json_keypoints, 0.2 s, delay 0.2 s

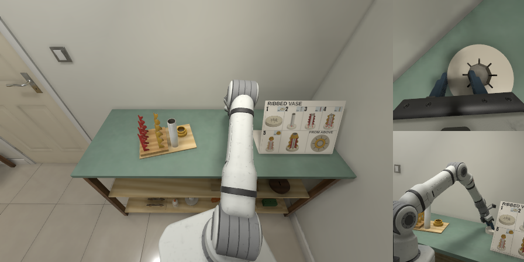R 709 -395 822, 27 -42 -86, -85 -52 -1, 46. Camera 1 125 1525, 66 -22 -71, -31 -95 0
{"arm": {"points": [676.8, -344.5, 925.5, 737.4, -378.4, 822.3, 681.1, -412.6, 821.5]}}

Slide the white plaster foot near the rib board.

{"arm": {"points": [663.3, -267.4, 924.9, 724.4, -294.6, 820.8, 677.4, -332.1, 820.4]}}
